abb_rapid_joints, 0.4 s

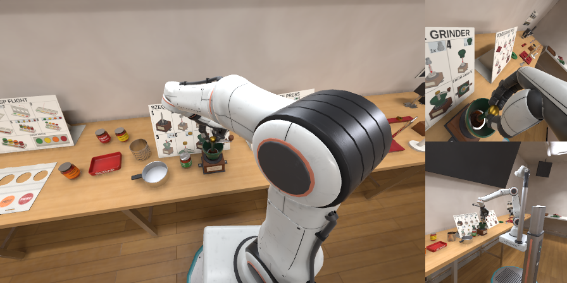R joints -33 7 109 -63 89 86, 524 147 1016, -2 0 -100, 41 -91 -1, 19, tips 22 45 176, 33 85 176, 8 86 176, -15 61 79, -31 59 72. Torso joints 487. Base. Head -1 48. Camera 20 157 1551, 67 -1 -74, -2 -100 0
MoveAbsJ [-33.1,7.1,108.8,-63.5,89.0,85.8], vmax, fine, tool0;
g_MoveTo 19.1;
Set_thumb [22.3,45.0,176.2];
Set_index [33.3,84.9,176.2];
Set_middle [8.4,86.1,176.3];
Set_ring [-14.6,61.0,79.4];
Set_little [-31.1,59.2,72.1];
Set_torso [486.6];
Set_base [0.0,0.0,0.0];
Set_head [-1.0,48.1];

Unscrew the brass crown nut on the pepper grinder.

MoveAbsJ [-27.3,-7.3,124.7,-53.7,52.2,60.1], vmax, fine, tool0;
g_MoveTo 4.0;
Set_thumb [21.4,62.3,171.1];
Set_index [32.8,81.7,175.2];
Set_middle [8.2,82.3,175.0];
Set_ring [-14.9,61.5,78.6];
Set_little [-30.3,58.7,72.7];
Set_base [0.0,-0.2,0.0];
